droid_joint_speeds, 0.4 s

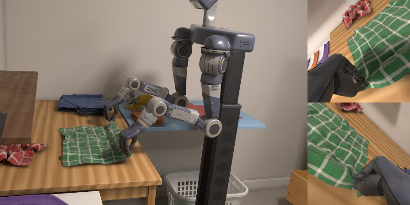R joints 4 0 -7 107 -1 -69 2, 457 -177 871, 0 0 -100, 100 2 0, 0, tips 15 42 125, 21 53 127, 2 50 126, -13 46 122, -28 49 109. L joints 42 -2 -33 108 3 -70 -7, 447 231 872, 0 0 -100, -100 -3 0, 0, tips 15 -36 125, 21 -50 125, 2 -50 126, -13 -47 122, -27 -49 109. Torso joints 653. Base. Camera 758 1594 1493, -28 -92 -27, -96 26 9

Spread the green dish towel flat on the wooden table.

[0.00, -0.07, 0.00, -0.12, -0.02, 0.21, 0.00, 1.00, 0.000, 0.000, 0.000, 0.000, 0.000, 0.000, 0.000, 0.000, 0.000, 0.000, 0.000, 0.000, 0.000, 0.000, 0.000, 0.01, -0.09, 0.04, -0.12, -0.01, 0.20, -0.07, 1.00, 0.000, 0.000, 0.000, 0.000, 0.000, 0.000, 0.000, 0.000, 0.000, 0.000, 0.000, 0.000, 0.000, 0.000, 0.000, 0.000, 0.000, 0.000, 0.000]
